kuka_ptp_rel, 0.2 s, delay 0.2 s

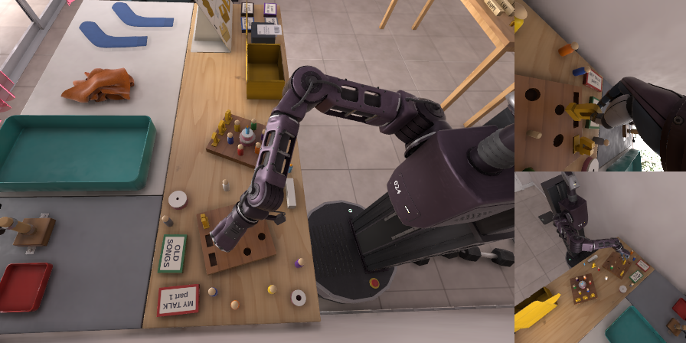R joints 104 19 -114 91 62 -44 28, 597 24 120, 35 -25 -90, 59 81 0, 1, tips 13 30 104, 13 49 105, 6 38 53, -9 35 47, -18 35 43. Torso joints 550. Camera 554 181 775, -10 -46 -88, -99 14 4

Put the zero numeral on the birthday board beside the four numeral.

PTP_REL {A1 -0.62, A2 -4.01, A3 0.58, A4 -6.07, A5 0.87, A6 -7.52, A7 6.54}
GRIP(0.0)
